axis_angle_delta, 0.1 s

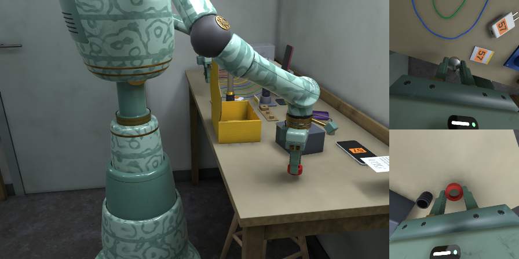R 249 -553 859, 0 -2 -100, -82 -58 1, 39. L 465 202 910, 6 -2 -100, -32 -95 0, 28. Base. Camera -441 -1150 1346, 48 79 -39, 85 -53 -3

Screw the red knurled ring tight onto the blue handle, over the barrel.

right position: 1.6 0.6 3.2; rotation: 0.00 0.00 1.00 10.0; gripper: 3.1
left position: 0.0 0.0 0.0; rotation: 0.35 -0.92 -0.18 0.1; gripper: 1.8
base: 0.0 0.0 0.0
